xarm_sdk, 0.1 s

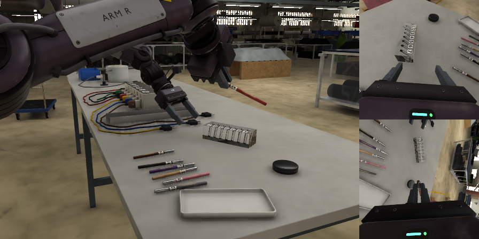R 504 -70 251, 57 50 -65, 54 38 75, 7. L 530 281 74, 46 -58 -67, -79 -62 0, 88. Camera 211 -708 349, 27 93 -26, 96 -28 0
right.set_servo_cartesian([503.8, -70.4, 250.7, 130.9, -2.9, 128.4])
right.set_gripper_position(55)
left.set_servo_cartesian([530.5, 281.2, 74.1, -179.6, -48.0, -52.2])
left.set_gripper_position(680)

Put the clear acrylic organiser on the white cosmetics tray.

right.set_servo_cartesian([504.8, -70.5, 250.2, 130.9, -2.9, 128.5])
right.set_gripper_position(0)
left.set_servo_cartesian([564.9, 287.3, 72.6, -179.7, -47.8, -52.2])
